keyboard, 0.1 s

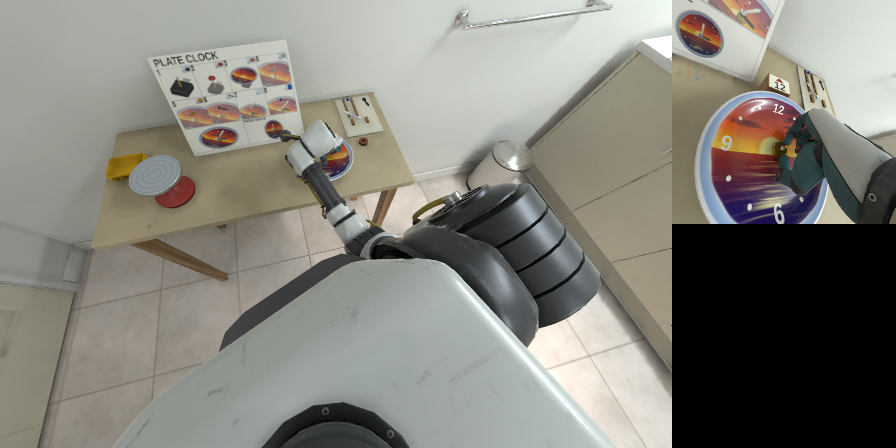R -37 619 538, 0 100 0, 19 0 98, 7, tips 13 31 107, 18 61 107, 6 44 63, -10 42 56, -22 42 51. Base. Head -35 65. Camera 1505, 0 91 42, 100 0 0

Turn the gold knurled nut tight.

> f1 e4 x7
